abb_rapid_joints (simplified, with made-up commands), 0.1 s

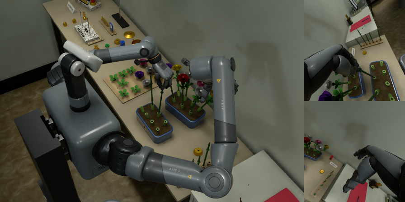R joints 68 74 -24 110 -103 100 -135, 500 -175 1366, 0 0 -100, 100 0 0, 96, tips 17 -13 122, 29 106 124, 6 107 125, -18 107 121. L joints 24 53 -22 111 83 -74 -31, 533 189 1056, -4 -3 -100, -35 94 -1, 0, tips 17 -38 124, 24 -51 124, 6 -51 125, -14 -43 56. Torso joints 802. Base. Camera -193 -765 2333, 37 54 -76, 83 -56 1
T_ROB_R: MoveAbsJ [67.7,73.5,-24.4,110.2,-103.2,100.2,-134.7], v10, fine, tool0;
T_ROB_R: g_MoveTo 96.0;
T_ROB_R: Set_thumb [16.8,-12.7,121.9];
T_ROB_R: Set_index [29.1,105.9,123.5];
T_ROB_R: Set_middle [5.6,107.0,124.6];
T_ROB_R: Set_ring [-18.0,106.8,121.1];
T_ROB_L: MoveAbsJ [23.7,53.5,-21.7,110.5,82.7,-73.8,-31.3], v10, fine, tool0;
T_ROB_L: g_MoveTo 0.0;
T_ROB_L: Set_thumb [17.2,-38.1,123.6];
T_ROB_L: Set_index [23.8,-51.1,124.4];
T_ROB_L: Set_middle [5.6,-51.5,124.9];
T_ROB_L: Set_ring [-13.6,-43.3,56.0];
Set_torso [802.1];
Set_base [0.0,0.0,0.0];

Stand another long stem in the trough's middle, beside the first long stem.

T_ROB_L: MoveAbsJ [23.2,53.4,-22.0,110.5,82.3,-73.3,-31.7], v40, fine, tool0;
T_ROB_L: Set_thumb [18.0,-46.5,121.0];
T_ROB_L: Set_index [24.0,-46.5,122.7];
T_ROB_L: Set_middle [5.6,-47.4,123.0];
T_ROB_L: Set_ring [-13.4,-43.4,56.0];
